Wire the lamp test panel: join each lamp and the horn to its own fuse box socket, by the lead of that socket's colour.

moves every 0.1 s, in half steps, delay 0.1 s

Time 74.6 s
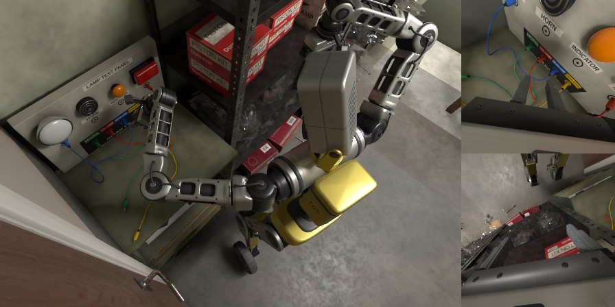C563 R575675420497600500416498446110e645643422 L421732393436577503504500600032e458704321

L480532404499432492500e500502482
L480534406500434496500e500506482
L483536407498434500500
L485536407498432502500
L489538411497432506500e501504488
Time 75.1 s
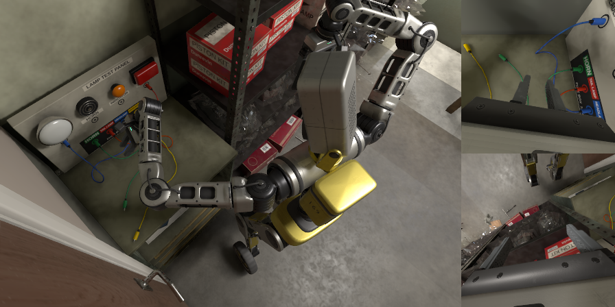C563 R575675420497600500416498446110e645643422 L416741367449579465444501583032e458705316

L492538414493432507500e499488494
L494538418489432507500e498474502
L498536422487432508500e497474512
L501538425487432506500e497484523
L504540431485436506500e499496526
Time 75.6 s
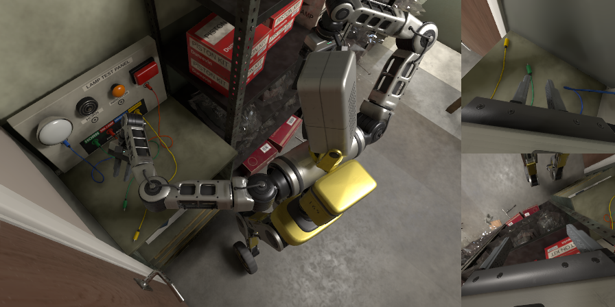C563 R575675420497600501416498446110e645643422 L414751345478572434406501533032e458702316

L505544439486448504500
L504544451488464501500
L502540469494480501500
L500530486
L499516494
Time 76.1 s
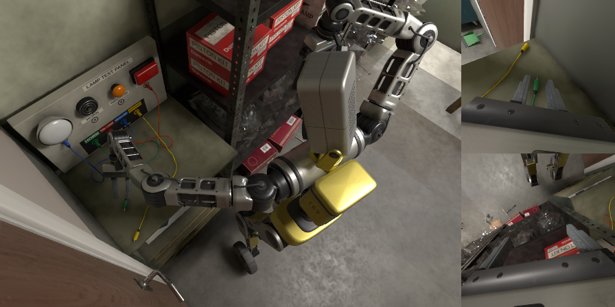C563 R575675420497600501416498446110e645643422 L415762332502564424400500497032e458705320

L500506498
hold
hold
L500512498500500500491
L501526494
L501536492
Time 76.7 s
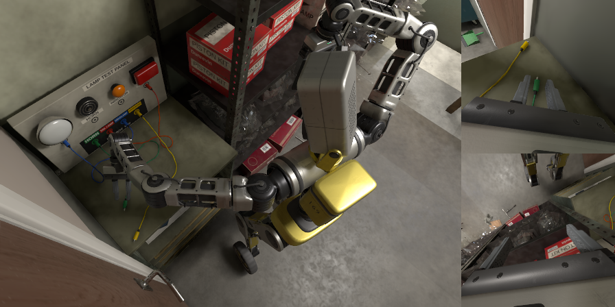C563 R575675420497600501416498446110e645643422 L415765331502565424400500497023e458706320

L499536490
L499530492
L501524494
L502516498
L500508498
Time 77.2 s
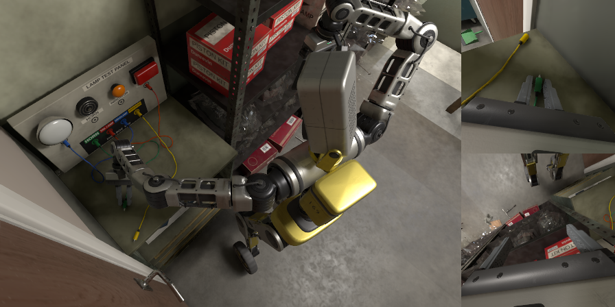C563 R575675420497600501416498446110e645643422 L415773329502565424400500497023e458710321

hold
hold
L500500500500498500477
hold
hold
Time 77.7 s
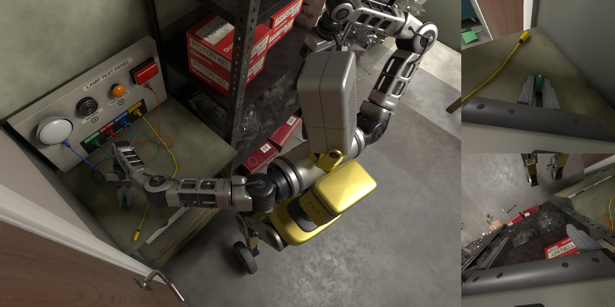C563 R575675420497600501416498446110e645643422 L415774329503565424400500496013e458710321

hold
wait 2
L500484500
L502464500500502500500
L502440500504514500500
L500426500508528499500
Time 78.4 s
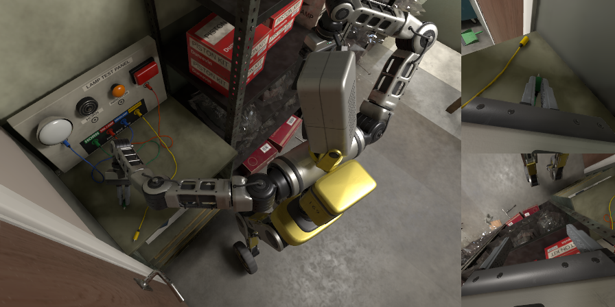C563 R575675420497600501416498446110e645643422 L416769329501565424400500498012e458708319

L497434506512548499500
L492452517514566496500
L489464528513574494500
L488470534511576495500
L487474540509578495500
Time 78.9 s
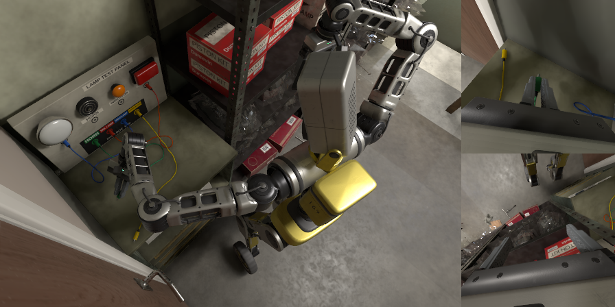C563 R575675420497600500416498446110e645643422 L414754333466574442414500551012e459700301

L486474546507578493500
L484474552505578495500
L485476558502576498500
L483476562500576502500
L482476569499576504500
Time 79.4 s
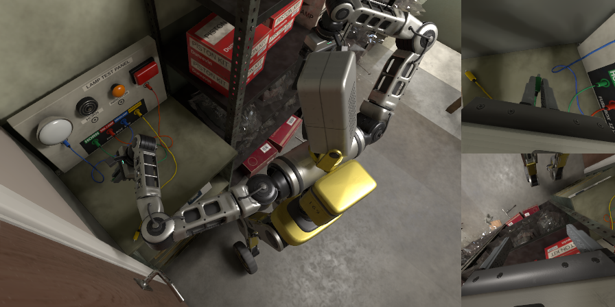C563 R575675420497600501416498446110e645643422 L410747347439577481469499595012e463699289

L480476571499576508500
L479478573499574510500
L479478577501574512500
L479478579504572514500
L474478586508566513500
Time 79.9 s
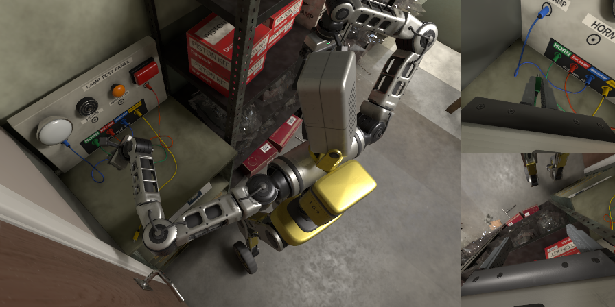C563 R575675420497600501416498446110e645643422 L404741367435571527538500592012e465699285

Re500500502 L469478592507556511500e484490536
L465480589505536507500
L465482577503516506500
L472494554500506502500
L478496533
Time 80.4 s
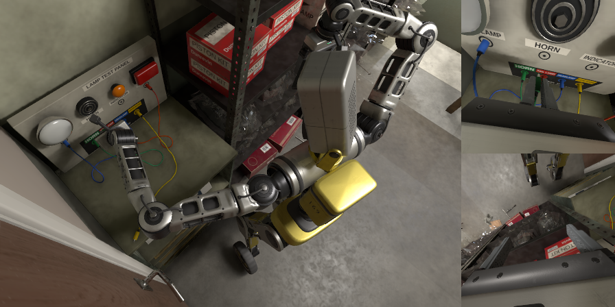C563 R575675420497600501416498446110e645643423 L396736389444565552568501573012e461697295

L488498514
L497500504
hold
hold
L491498509
L482494518
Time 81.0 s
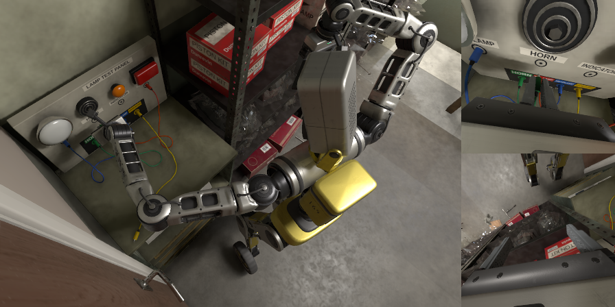C563 R575675420497600501416498446110e645643423 L394735392444565552568501573012e459697300

L482494518
L486498514
L487498510502500500500
L489500511
L487500512
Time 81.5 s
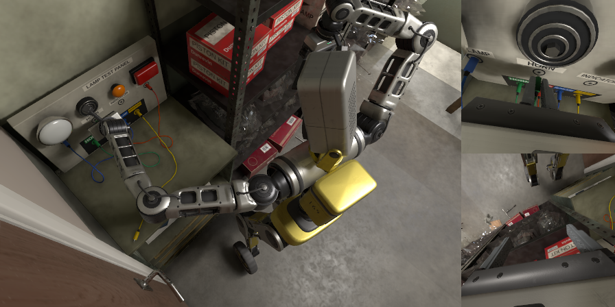C563 R575675420497600501416498446110e645643423 L389734396444565552568500573012e458696306

L487500512
L488500514
L484500516
L480500519
L480500519
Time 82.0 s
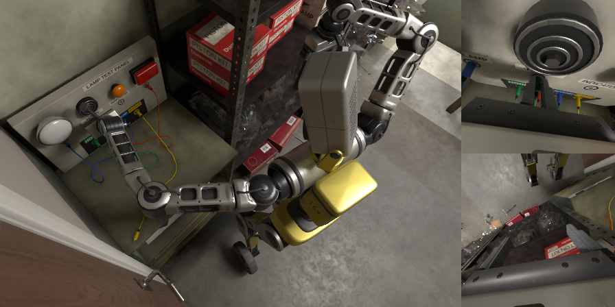C563 R576675419497600501416498446110e645643423 L387734398445566551568500573012e458696310

hold
hold
hold
hold
L489500511
L497500504
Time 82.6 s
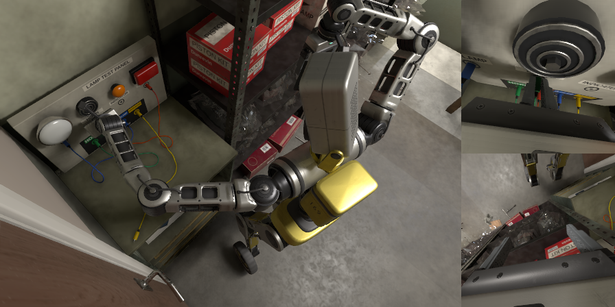C563 R576675419497600501416498446110e645643423 L387735398446567551568500573012e458696311

L502498500
L506498497
L508498497
hold
hold
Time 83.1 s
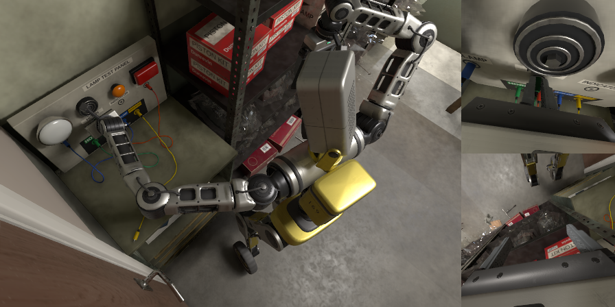C563 R575675420497600500416498446110e645643423 L387735398444565552568500573012e458697309

L502498500500500500500
hold
hold
hold
L500500500
hold
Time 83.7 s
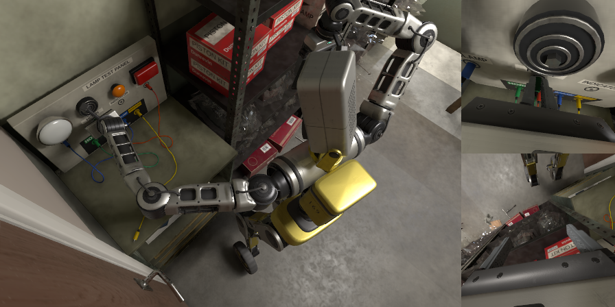C563 R575675420497600501416498446110e645643423 L387735398444564552568500573012e458697309

hold
hold
L500500500500500500511
hold
hold
L509494491
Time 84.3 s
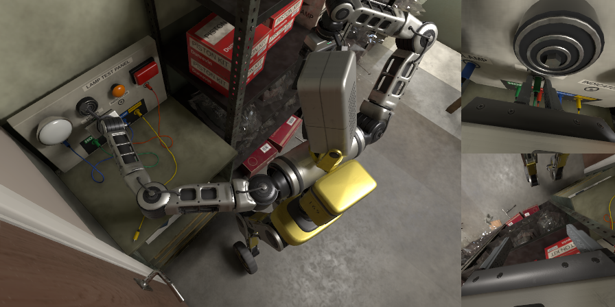C563 R575675420497600501416498446110e645643423 L387735398444564552568500573023e458697309

L522484479498500498500
L533472460
L543468438500498498509
L548474416500486496500
L548488401495468493500
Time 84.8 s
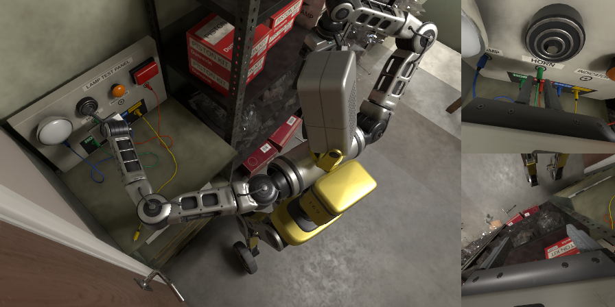C563 R575675420497600500416498446110e645643423 L394729390444565551568500574033e460696298

L544504400495454491500
L540514402495442489500
L536524403497436488500
L537528405497436488500
L537534405499436490500
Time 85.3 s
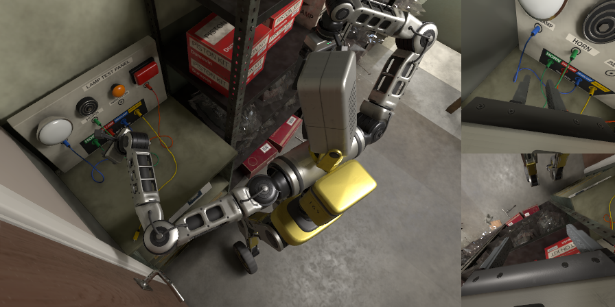C563 R575675420497600500416498446110e645643423 L406730363434572522530499595032e466698283

L537536405499436492500
L535540407499436494500
L535542409500434498500
L535544409498434500500
L537544411496436502500
